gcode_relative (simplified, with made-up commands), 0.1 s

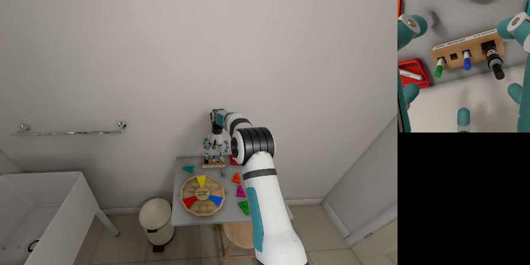R 743 78 954, 0 0 -100, 93 37 0, 119, tips 0 -70 147, 63 -21 147, 39 54 147, -39 54 147, -63 -21 147. Base. Camera 30 186 1651, 79 -1 -61, -1 -100 0

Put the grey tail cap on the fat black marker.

G91 G1 X-8.5 Y-10.1 Z-0.1 A0.0 B-0.1 C4.0 S101.8
M100 (thumb) 0.0 2.6 0.0
M100 (index) -3.0 1.9 0.0
M100 (middle) -2.2 -2.9 0.0
M100 (ring) 1.8 -2.8 0.0
M100 (little) 3.0 0.9 0.0
